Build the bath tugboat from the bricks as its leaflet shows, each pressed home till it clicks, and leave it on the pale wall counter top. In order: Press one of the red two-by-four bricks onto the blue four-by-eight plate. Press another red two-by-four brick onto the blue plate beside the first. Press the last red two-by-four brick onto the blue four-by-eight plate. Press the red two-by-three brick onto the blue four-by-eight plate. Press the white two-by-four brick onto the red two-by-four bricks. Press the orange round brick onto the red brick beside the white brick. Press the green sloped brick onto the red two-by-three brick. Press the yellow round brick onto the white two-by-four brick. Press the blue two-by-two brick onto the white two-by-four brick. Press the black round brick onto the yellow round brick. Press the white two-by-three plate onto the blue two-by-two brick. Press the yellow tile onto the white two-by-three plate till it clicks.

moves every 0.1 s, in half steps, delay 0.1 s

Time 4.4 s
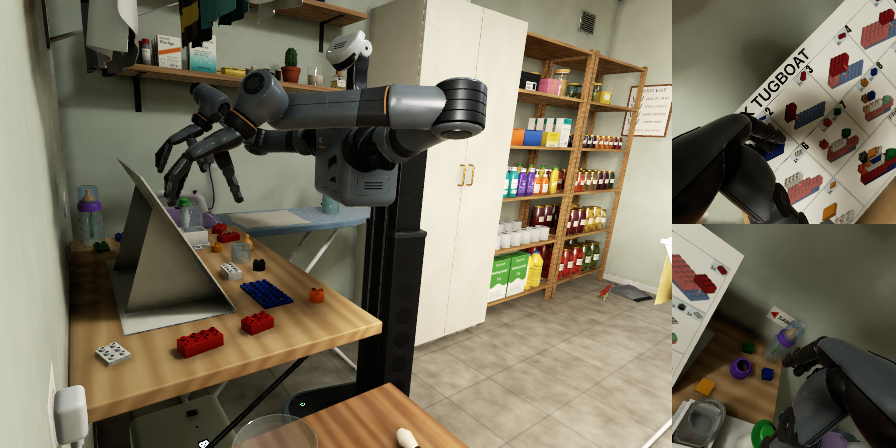C514 R386533541501600500406501465096t517487622i529606624m506607625r482607621e424513633 L439535432501600500594499535096t517513622i529394623m506393625r482393621e552489425

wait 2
Lr501511502
Lr504542495
Lr505563468
Lr504551450
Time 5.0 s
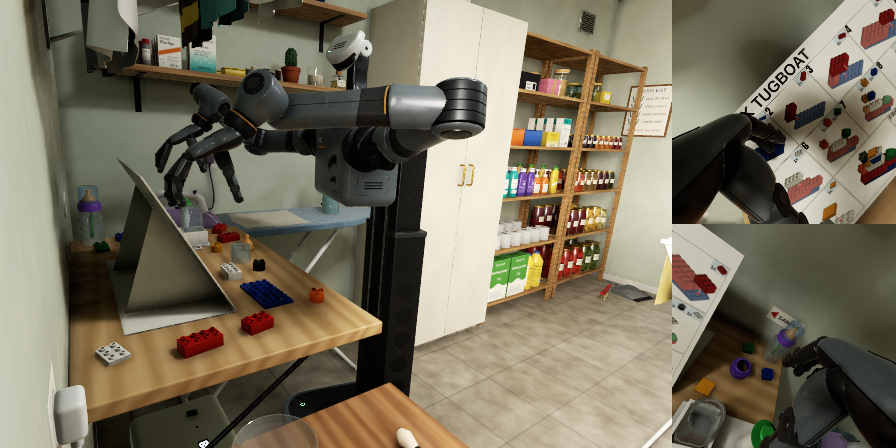C514 R386533541501600500406501465096t517487622i529606624m506607625r482607621e424513633 L439535432501600500594499535096t517513622i529394623m506393625r486438613e552489425

Lr501523457
hold
Lr500501493
Lr500499495
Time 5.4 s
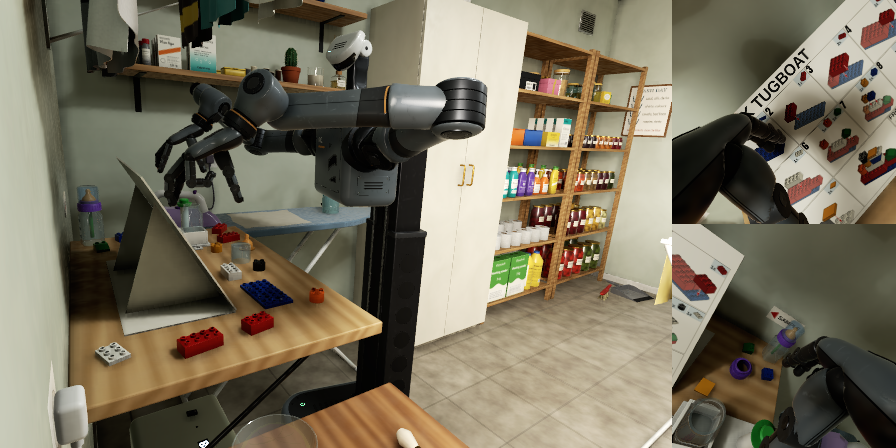C514 R386533541501600500406501465096t517487622i529606624m506607625r482607621e424513633 L439534432501600500594499535096t517513622i529394623m506393625r487461571e552489425

L507504495500502500500t500494502i499506501m500506500
L518512485500508500500t500489502i499511501m500512500
L539528465500516500500t500488501i499512501m500512500
L561546445500524500500t500488500i499512500m500512500e563572513
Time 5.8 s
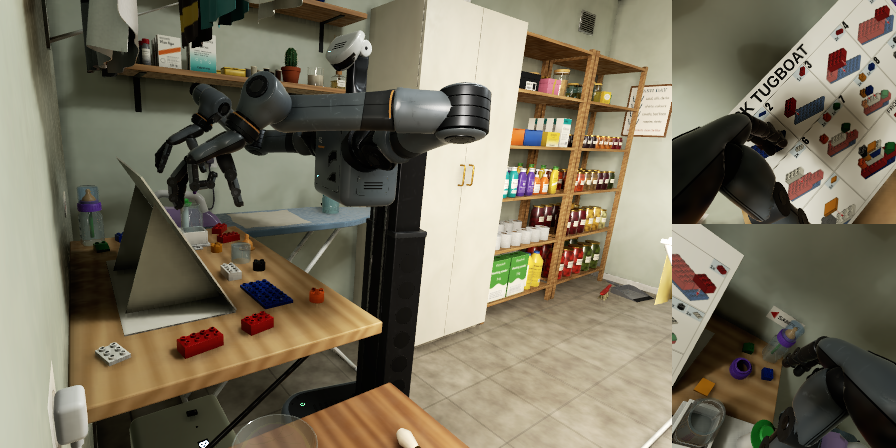C514 R385534541501600500406501465096t517487622i529606624m506607625r482607621e424513633 L443537429501600500596499529082t517503624i528405625m506404625r487460567e557493426

L573560430500532500500t500490500i499512500m500512500e571578522
L576568426500538500500t500488500i499511500m500512500e564562529
L567574419500542498500t500494500i500501500m500502500
L548576416500550500500t500483499i500506500m500506499r500500498
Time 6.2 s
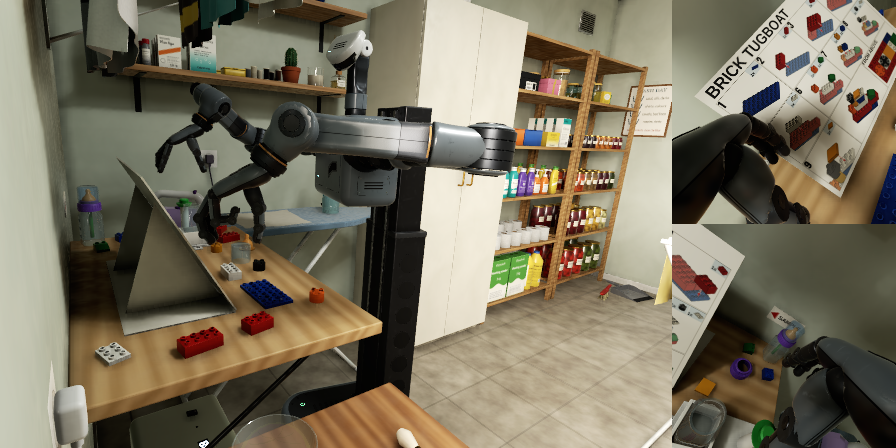C514 R386533541501600500406501465096t517487622i529606624m506607625r482607621e424513633 L459552412500600500600500501057t517490624i527417625m506416625r487460567e570507431

L521572423500554500500t500498500i500503500m500503500r500501500
L493558436498552500500t500494500i500505500m500505500r500500499
L475546448498550500500t500504500i500500499m500501501r500500501
L472536456498546500500i500499500
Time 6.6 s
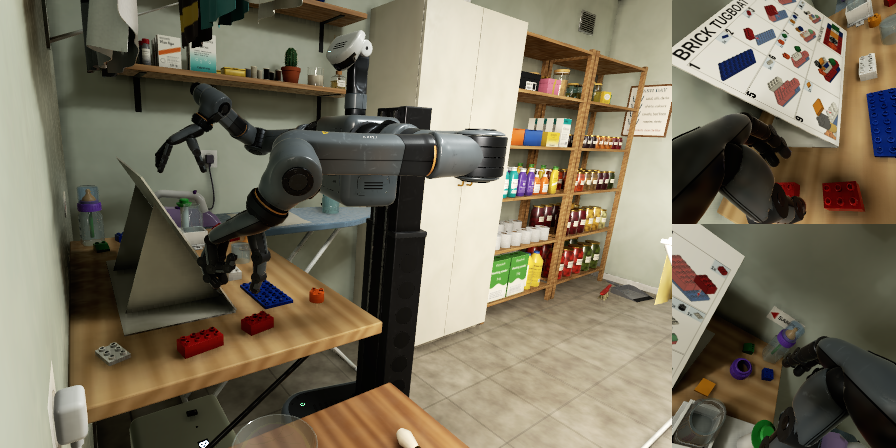C514 R386533541501600501406501465096t517487622i529606624m506607625r482607621e424513633 L460566398500600501592500462047t517484624i526421625m506420625r487460566e559507425

L472520468498538500500
L474512476498534500500
L474512480498534500500e445566485
L473516482498534500500e441578490
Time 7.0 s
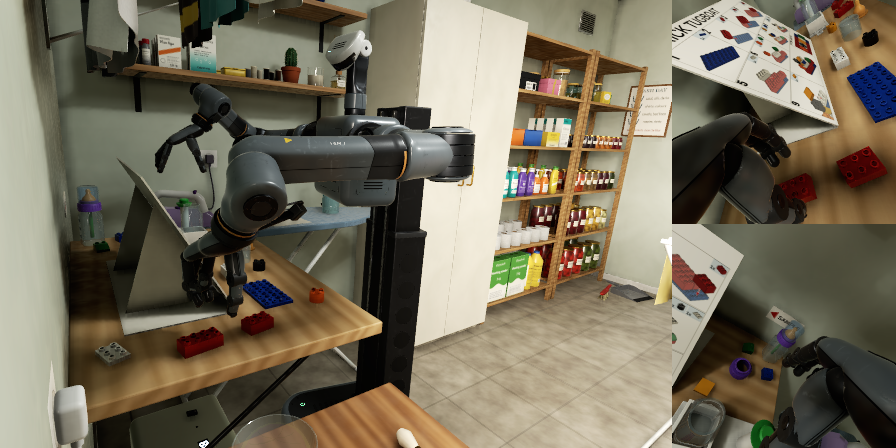C514 R386533541501600500406501465096t517487622i529606624m506607625r482607621e425513633 L454570391500600500578500437051t517487624i527419625m506420625r487460567e545513420

L476526490500526500500e446566495
L483530495500516500500e464546500
L492520499
hold
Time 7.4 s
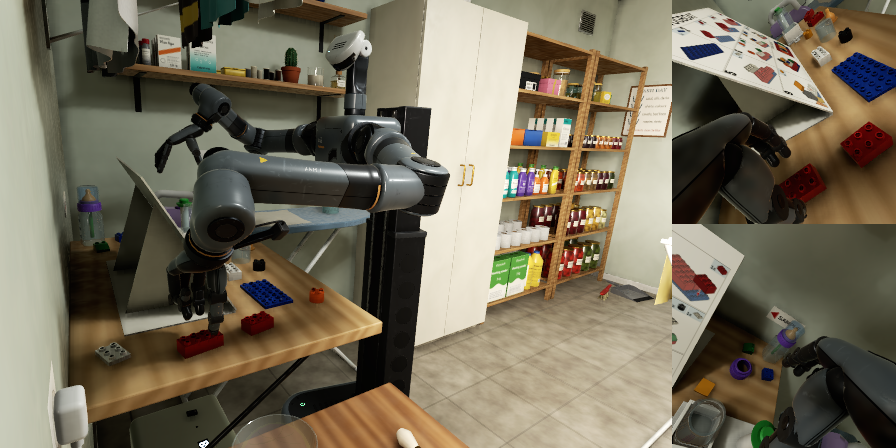C514 R385534541501600501406501465096t517487622i529606624m506607625r482607621e424513633 L450575390500600501568500427051t517487624i527419625m506420625r487460567e536523419

hold
hold
L495518497t500497500i500503500m500504500
L491534493t500495500i500505500m500506500
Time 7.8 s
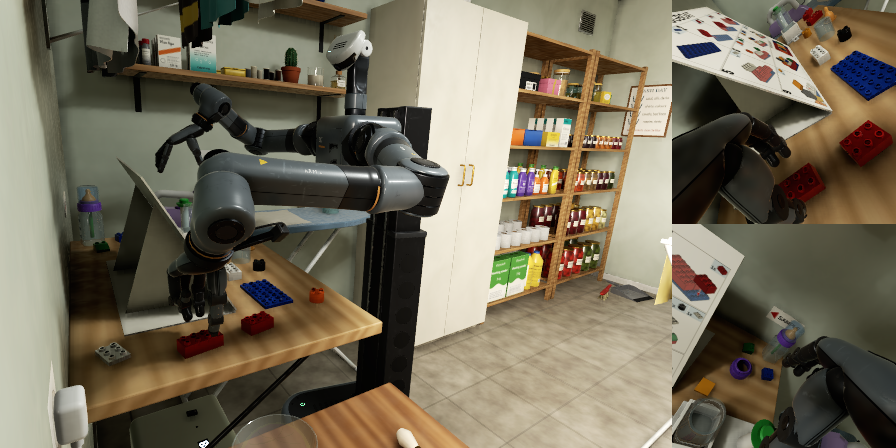C514 R386533541501600500406501465096t517487622i529606624m506607625r482607621e424513633 L450577390500600500569500427050t517486624i527420625m506421625r487460567e536524420

L493532495500502500500t500495500i500505500m500506500
L500522498t500496500i499505500m500506500
L502510502498500500500t500496500i499506500m500506500
Lt500496500i499506500m500506500
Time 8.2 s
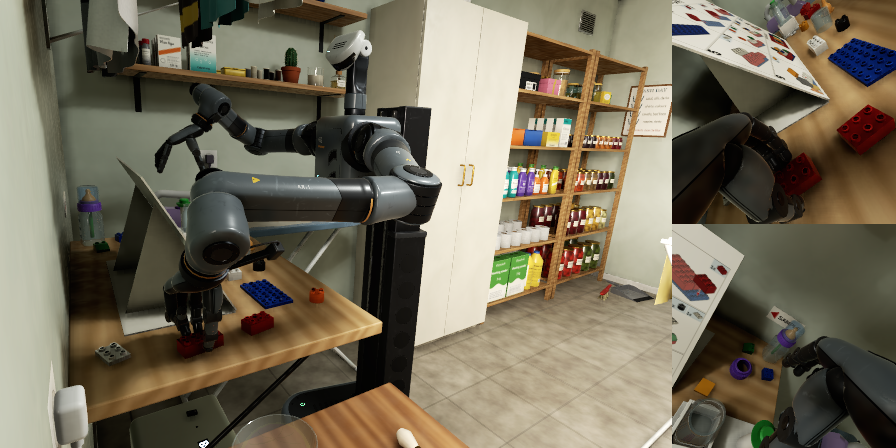C514 R385534541501600501406501465096t517487622i529606624m506607625r482607621e424513633 L449582389500600500568500427036t517481624i526427625m506429625r487460567e534526420

L500498500t500496500i499506500m500506500
Lt500496500i499506500m500506500
Lt500501500i499506500m500502500
L500498500t500498500i500502500m500502499
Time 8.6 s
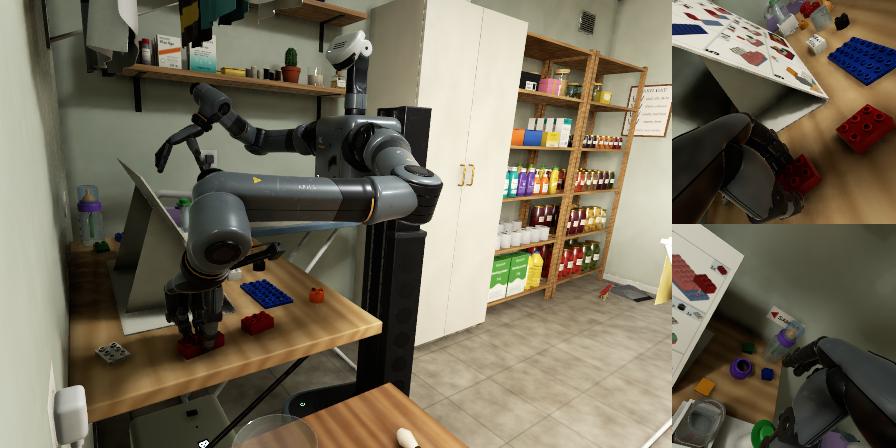C514 R385534541501600500406501465096t517487622i529606624m506607625r482607621e424513633 L449582389500600500568500427029t517479624i525433625m506434626r487460567e534526420

L500484500t501485497i500506498m500507497r500500498
L500468502t502472492i499511496m500512495r500500497
L505456505t503465487i499516494m500516493
L516454511t504467488r500500497
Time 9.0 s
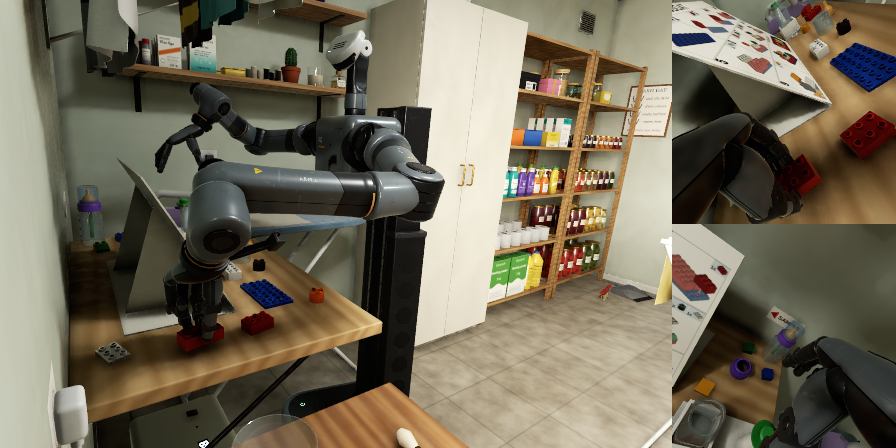C514 R385534541501600501406501465096t517487622i529606624m506607625r482607621e424513633 L450576389500600499568500427026t516476623i525434625m506434625r487460564e536524420

L540470532500504500500t504467488i499518494m500518492r500500497
L560488554502508500500r500500497e579458513
L566494578502508500500r500500497
L562492597502510500500
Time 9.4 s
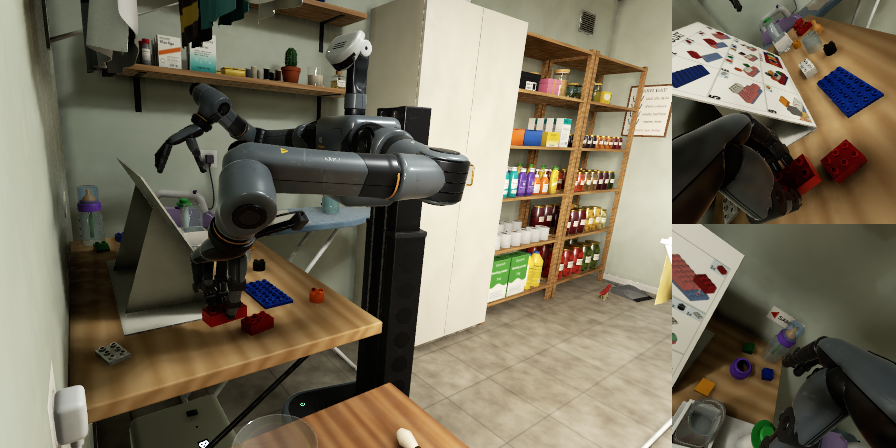C514 R386533541501600501406501465096t517487622i529606624m506607625r482607621e424513633 L461572401500600499565500424025t516476623i525434625m506435625r487460560e551515422

L551496609502510500500r500499497
L542502612502508500500
L533510606502506500500
L526518593502506498500r500499499
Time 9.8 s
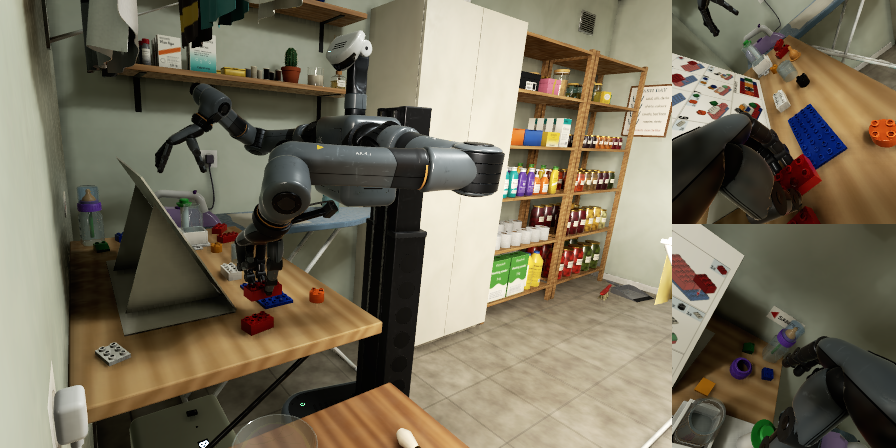C514 R386534541501600500406501465096t517487622i529606624m506607625r482607621e424513633 L470572425499600500560500420025t516476623i525434625m506435625r487459558e566516429

L519526562
L509528529500502500500
L502518510
hold
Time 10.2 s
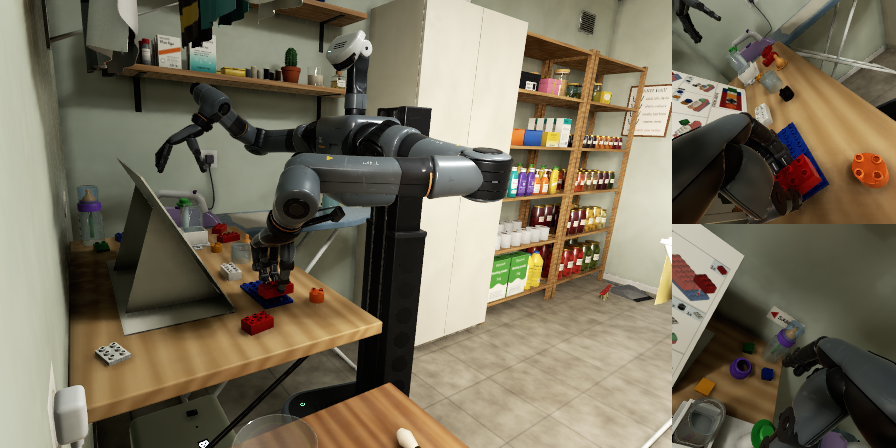C514 R386533541501600500406501465096t517487622i529606624m506607625r482607621e424513633 L473577434500600500559500419025t516476623i525434625m506435625r487458557e569517431

hold
hold
L501506504500504500500
L499512506500506500500
L499510504500504500500
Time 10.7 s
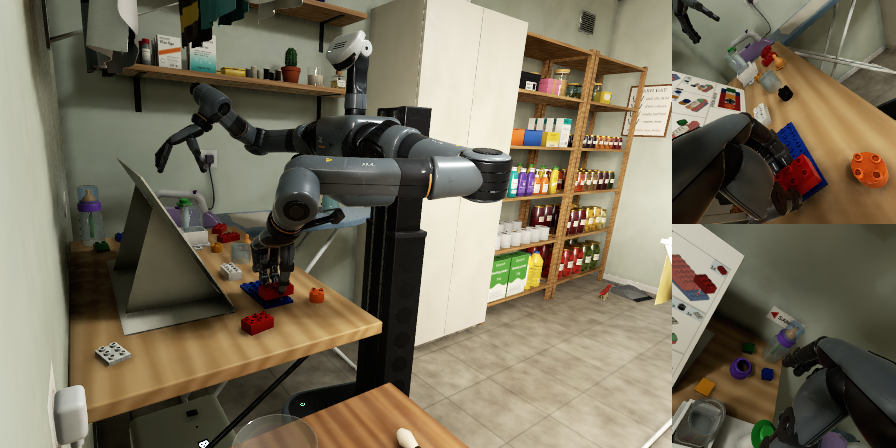C514 R386533541501600500406501465096t517487622i529606624m506607625r482607621e424513633 L473578434500600500557500418025t516476623i525434625m506435625r487458557e569517431

L500508500e500494498
L500506500
L500506500
Lt505467488r500499499
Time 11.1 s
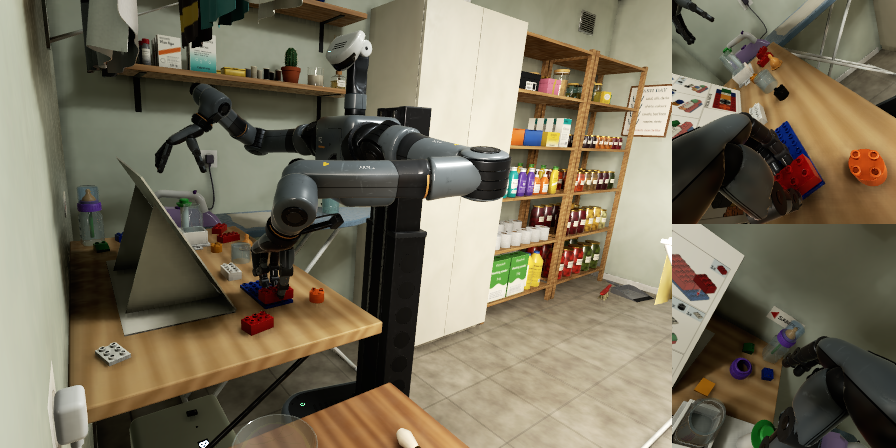C514 R386533541501600501406501465096t517487622i529606624m506607625r482607621e424513633 L472580434500600500556500417025t516476623i525434625m506435625r487458557e568517431

hold
hold
L500510500
L500518500
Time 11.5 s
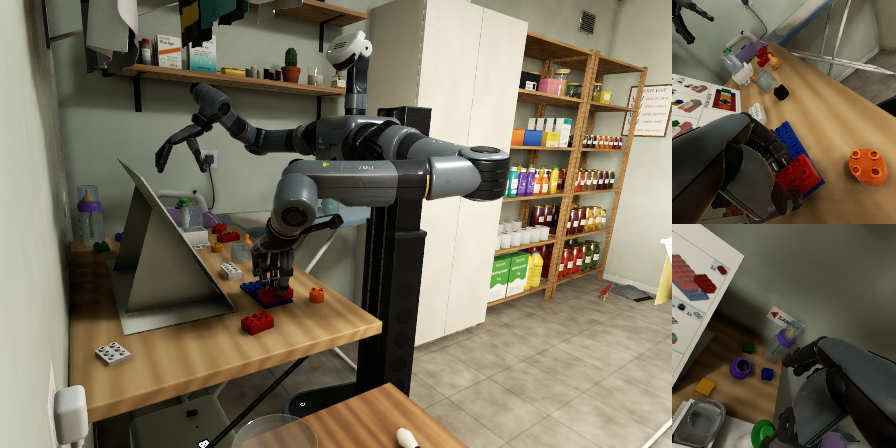C514 R386533541501600500406501465096t517487622i529606624m506607625r482607621e424513633 L472580434500600500556500417025t517476623i525434625m506435625r486457556e568517430

L500524500
L500530500
L500526500502500500500
hold
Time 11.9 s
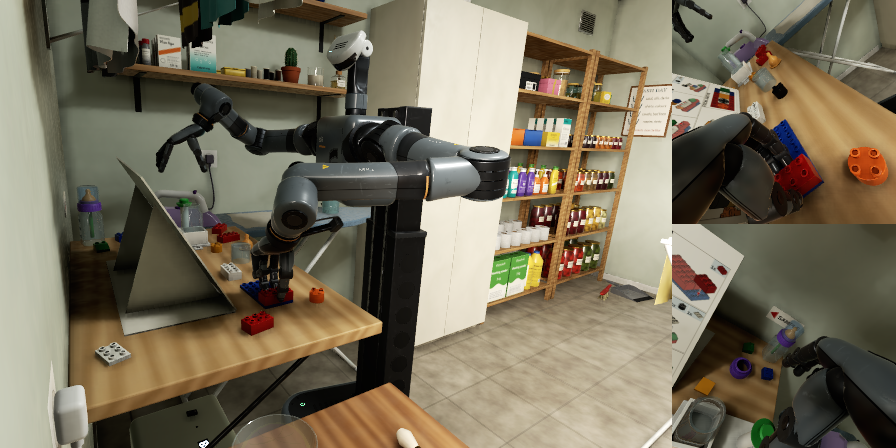C514 R386533542501600500406501465096t517487622i529606624m506607625r482607621e424513633 L472581435499600499556500417025t517477623i525435624m506436624r486457556e568517430

L502524498
L502522498
L502512498
L502502498
L502496498
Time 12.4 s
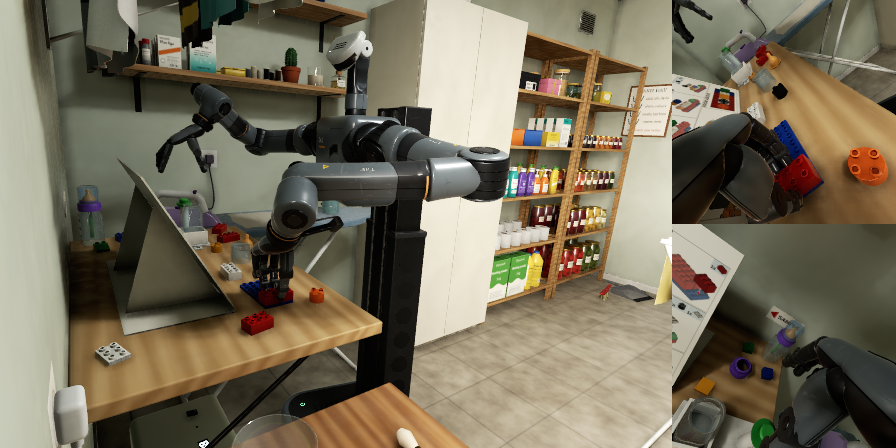C514 R386534541501600500406501465096t517487622i529606624m506607625r482607621e424513633 L472581435500600500556500417025t517477623i525435624m506436624r486457556e568517430

L502492500
hold
L500496502
hold
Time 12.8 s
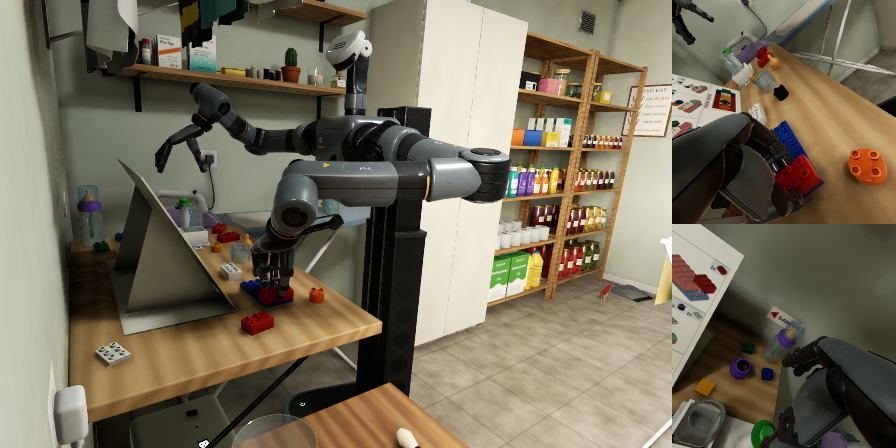C514 R386533541501600500406501465096t517487622i529606624m506607625r482607621e424513633 L472579435500600500556500417025t517477623i525435624m506436624r486457556e568517431

hold
hold
Rr500499500
Rr502480501
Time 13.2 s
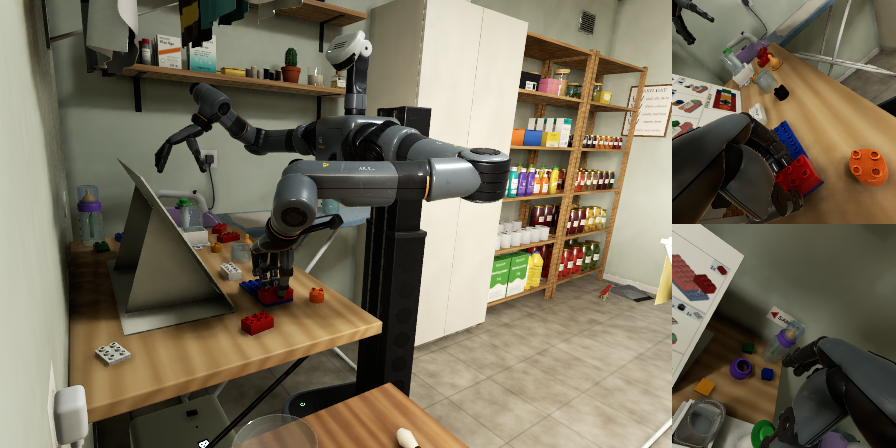C514 R386533541501600501406501465096t517487622i529606624m506607625r482607621e424513633 L472579434500600500556500417025t517477623i525435624m506436624r486457556e568517431

Rr504449488
Rr505438458
Rr503459448
Rr500486461
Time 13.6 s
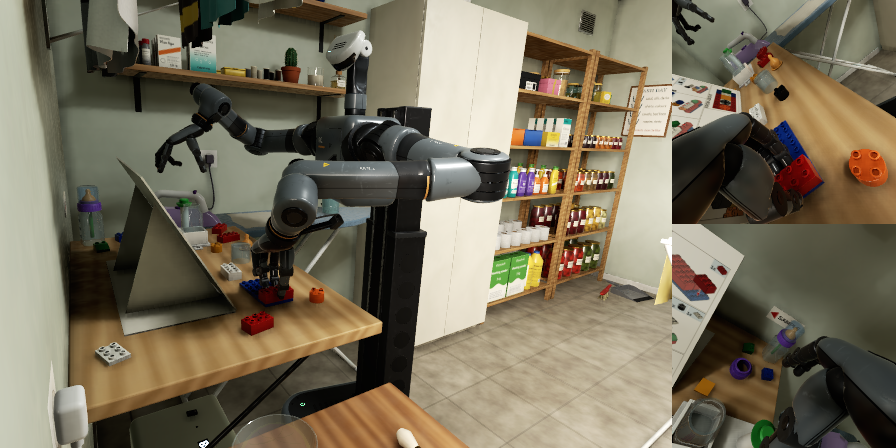C514 R386533541501600501406501465096t517487622i529606624m506607625r487541583e424513633 L472579434500600500556500417025t517477623i525435624m506436624r486457556e568517431

hold
Rr500500495
R500500502500502500500t500503501i500498501m500497500 Lt502474492i499513496m500513495
R504506511500510500500t500508502i499492501m500492500 L500506500t501491499i500504499m500505499
